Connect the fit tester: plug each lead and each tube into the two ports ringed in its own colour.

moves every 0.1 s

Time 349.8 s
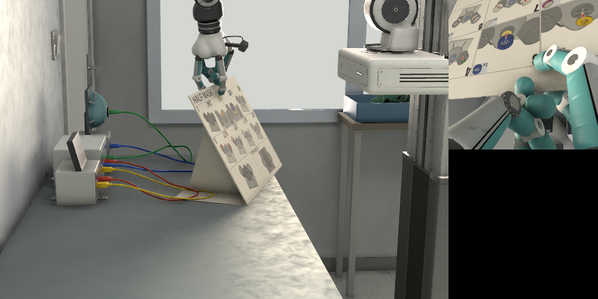C513 R498564735512597522401512498033t500532591i529491648m518525647r508492629l518504606e566434720

Ri494502501m496495501
Ri494502501m496495501
Ri494502501
Ri494502501m496495501
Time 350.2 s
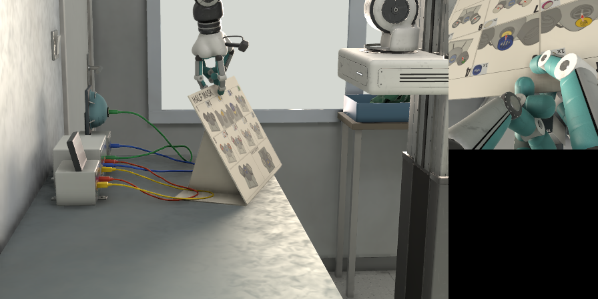C513 R498564735512597522401512498029t500531590i524492649m515520648r507492629l518504606e566434720

Ri494502500m496495500
Ri495502500m496494499
Ri493503499m494493498
Rm494492497
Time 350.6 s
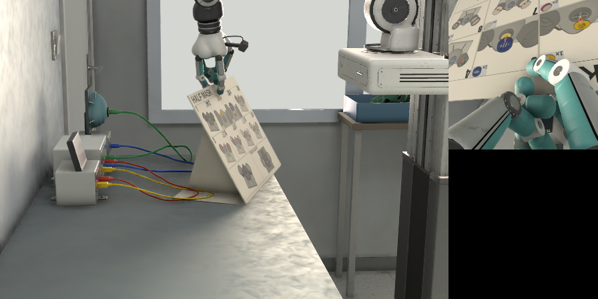C513 R498564735512597522401512498025t500532590i519493650m511514648r507492629l518504606e566434720

Rm494492497
Rm494491496
Ri498503499m496491496
Ri500504499m497493496
hold
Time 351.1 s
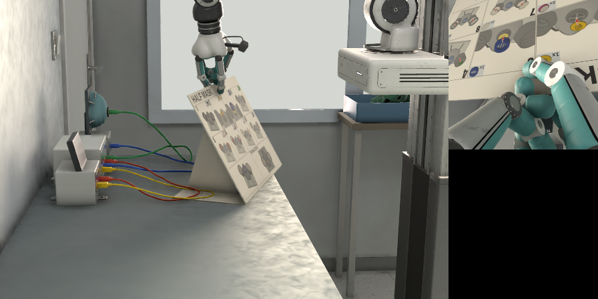C513 R498564735512597522401512498020t500531590i515492649m506510647r507492629l518504606e566434720

R498499500
R493499499m499494497
R488499498
R484499498
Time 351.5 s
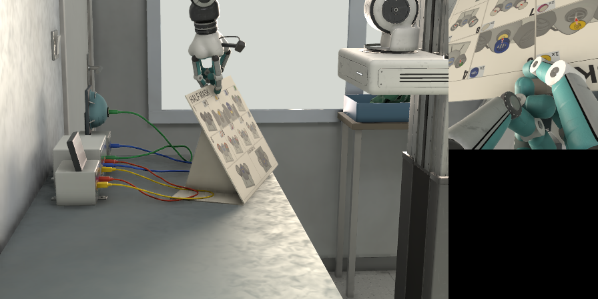C513 R496564735512597522401512498021t500532590i515492649m506510647r507492629l518504606e563435720

R483499498
R483499498
R484499498500501500500
R483499498
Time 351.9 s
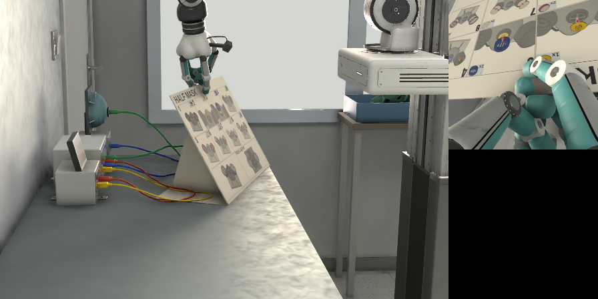C513 R487564734512597522401513499020t500531590i515492649m506510647r507492629l518504606e558438720

R483499498
R483499498
R486499498
R489500499
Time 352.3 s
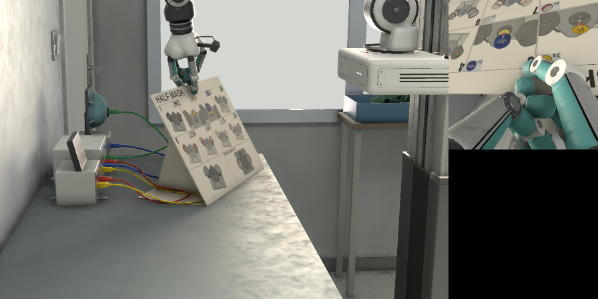C513 R480564732513597522401513499020t500532590i516491649m506510646r508492629l518504606e553441719

R495500500
hold
Rm500496498
hold
Ri506498500m503505500
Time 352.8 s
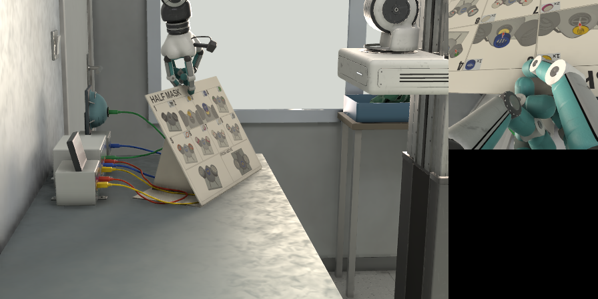C513 R478564732513597522401513499019t500531590i516491649m505509646r508492629l518504606e552442719

hold
hold
Ri506499499m504505500
Ri506500500m504504500
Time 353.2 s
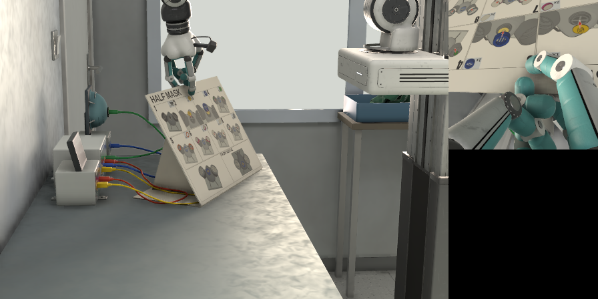C513 R478564732512597522401513499023t500532590i521489649m508514646r507492629l518504606e553442719

Ri506501500m504504500
Ri506501500m504504500
Ri504500499m504505500r504492490
Rm505505501
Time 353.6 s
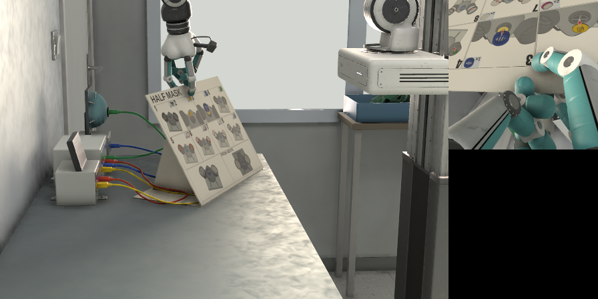C513 R478564732512597522401513499028t500531591i528490648m513519646r508492629l518504606e553442719

Ri501500499m505506501r504492490
hold
hold
R499495501
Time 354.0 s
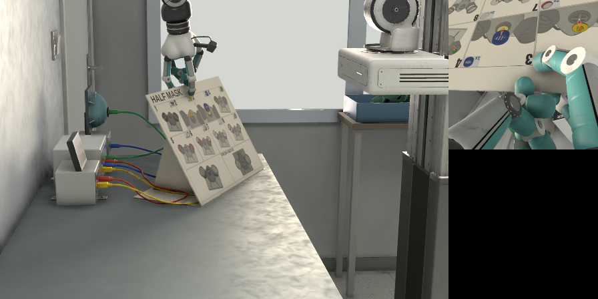C513 R478564732512597522401513499032t500532590i529490647m517524647r508492629l518504606e553442719

R496490502
R494483504
R494478507i501501499
R506476512502500500500
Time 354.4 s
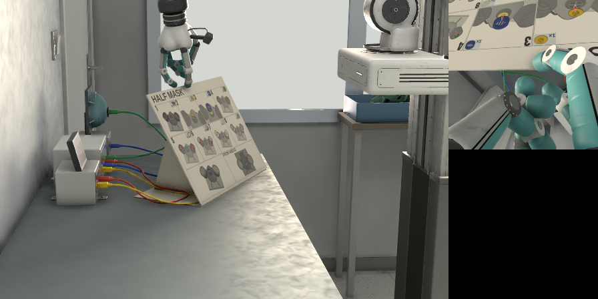C513 R476557733512597522401513499033t500532591i529490647m518524647r508492629l518504606e554441720

R522478517505500500500
R536484520506500500500
R543490521507500500500
R544494520507500500500
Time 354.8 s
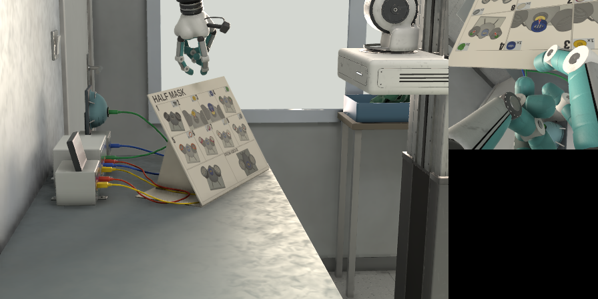C513 R489551742512595530401513500033t500531590i530491646m518524647r508492629l518504606e566433721

R541495518506500500500
R535496516505500500500
R528496513505500500500
R520497509
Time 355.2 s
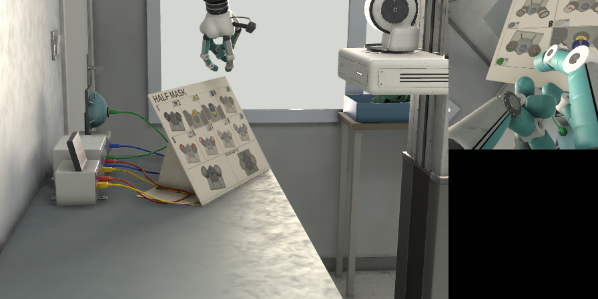C513 R504549748511592537401512500033t500532591i530491646m518524647r508492629l518504606e577429721

R513498506502500499500
R506499503
hold
hold
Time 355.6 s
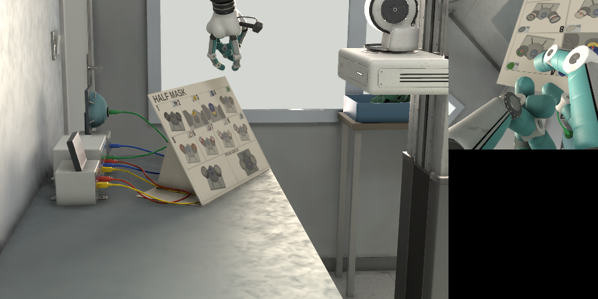C513 R507548750512591539401513501033t500531590i530491646m518524647r508492629l518504606e579428721

hold
R502499501t500469546i489503500m494491500r481523517l466491539
Rt500454552i492502500m496494500r482522516l466491537
Rt500451548i496501500m498498500r481525515l467491531
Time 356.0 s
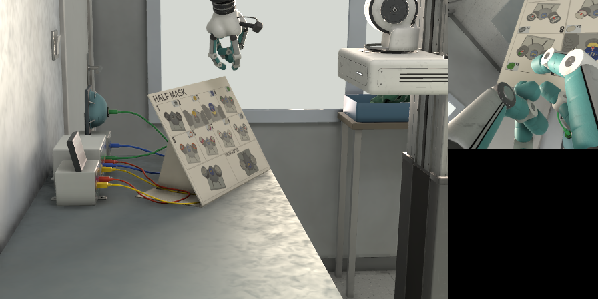C513 R507548750512591539401513501016t500516621i524492647m515520647r495506641l502494635e580428721

Rt500455525i504498500m503504499r488518505l471496512
Ri509497500m506508499r490515502l485498503
Rt500485503i511496500m507509500r490513501l481496503
Rt500487501i512496500m507510500r491512500l484496501
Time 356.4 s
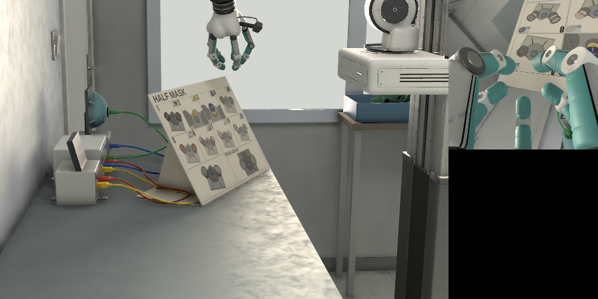C513 R507548750512591539401513501044t500472646i530490646m519525646r482525646l474491646e580428721

Rt500487500i512496500m507510500r492511500l484496501
Rt500486500i512496500m507510500r493510500l487496500
Rt500485500i512496500m507510500r493510500l488496500
Rt500486500i512496500m507510500r493510500l488496500
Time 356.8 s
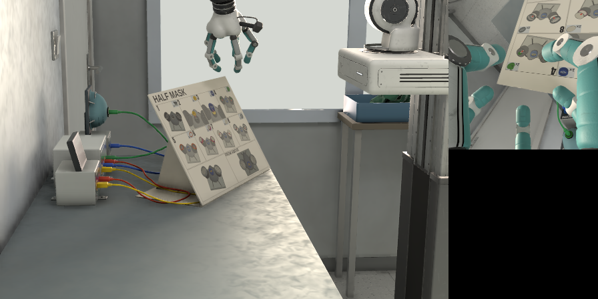C513 R507548750512591539401513501074t500456646i543486647m527537646r473536646l457486646e580428721

Rt500486500i512496500m507510500r493510500l488496500
Rt500488500i512496500m508510500r493510500l488496500
Rt500488500i512496500m508510500r493510500l488496500
Rt500488500i511497500m508510500r493510500l488496500
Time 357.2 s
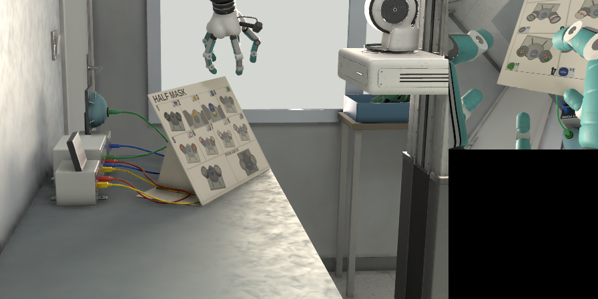C513 R507548750512591539401513501103t500440646i557481647m535548646r465548647l443482647e580428721

Rt500489500i511497500m507510500r493510500l488496500
Rt500489500i511497500m507510500r493510500l489496500
Rt500489501i512496500m507510500r493510500l489496500
Rt500490501i512496500m507510500r493510500l489496500
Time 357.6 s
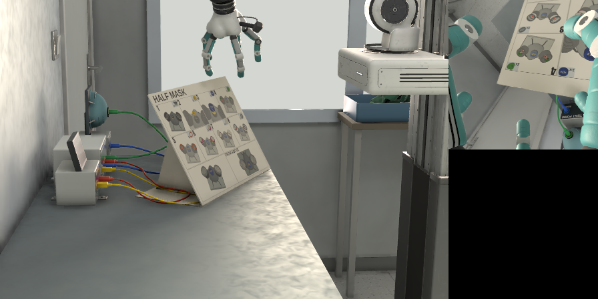C513 R507548750512591539401513501128t500428646i568478647m542558647r458558647l431478647e580428721

Rt500491501i512496500m507510500r493510500l489496500
Rt500488500i509497500r493510500l489497500
Rt500493500i508497500m504507500l492498500
Rm503504500r497504500l495499500
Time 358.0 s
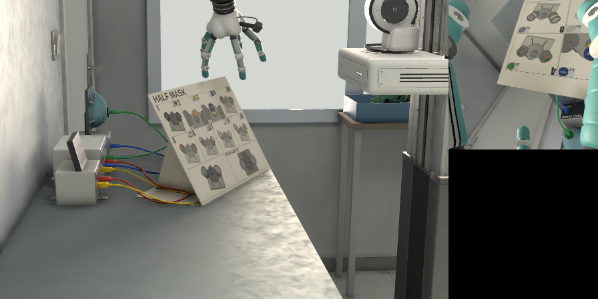C513 R507548750512591539401513501158t500412647i583473647m551570647r448572647l416473647e580428721

Rt500496499
Rt500498499
hold
hold
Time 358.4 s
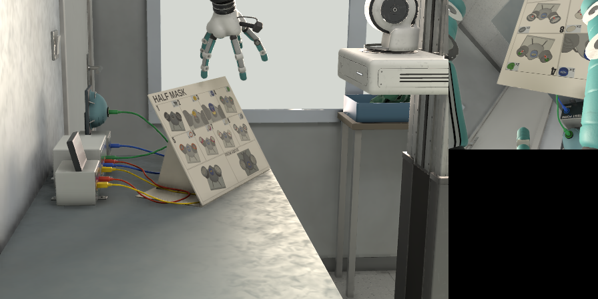C513 R507548750512591539401513501158t500410646i586472647m553573647r447573647l414472647e580428721

hold
hold
hold
hold
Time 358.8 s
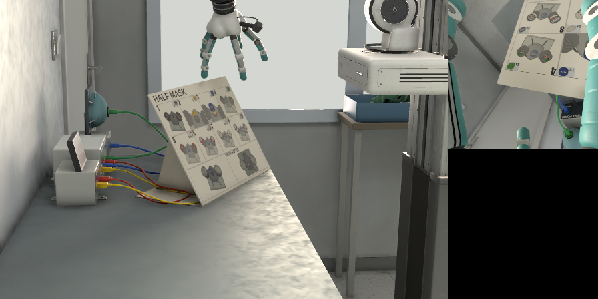C513 R507548750512591539401513501158t500410646i586472647m553573647r447573647l414472647e580428721

hold
hold
hold
hold
